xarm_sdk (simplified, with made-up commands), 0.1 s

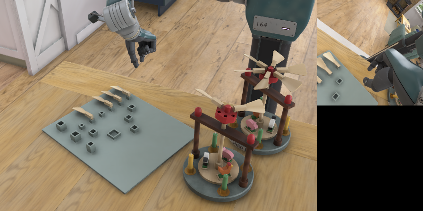R 358 -347 201, 2 6 -100, -100 6 -2, 9, tips 15 29 124, 15 65 125, 7 43 74, -10 40 66, -21 39 60. Base. Camera 1322 143 869, -72 -32 -62, -40 92 0
arm.set_servo_cartesian([358.2, -346.8, 201.1, -178.8, 3.4, -93.2])
arm.set_gripper_position(83)
arm.move_thumb(14.7, 29.5, 124.3)
arm.move_index(15.1, 64.5, 125.3)
arm.move_middle(6.7, 43.1, 73.7)
arm.move_ring(-9.7, 40.3, 66.1)
arm.move_little(-20.9, 38.9, 59.6)
base.move(0.0, 0.0, 0.0)

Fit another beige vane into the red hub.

arm.set_servo_cartesian([340.1, -382.5, 165.4, -179.6, 3.6, -98.8])
arm.set_gripper_position(84)
arm.move_thumb(14.9, 29.7, 124.3)
arm.move_index(14.9, 64.4, 125.3)
arm.move_middle(6.6, 43.1, 73.7)
arm.move_ring(-9.8, 40.4, 65.4)
arm.move_little(-20.7, 38.8, 59.6)
base.move(-0.1, -0.1, 0.0)
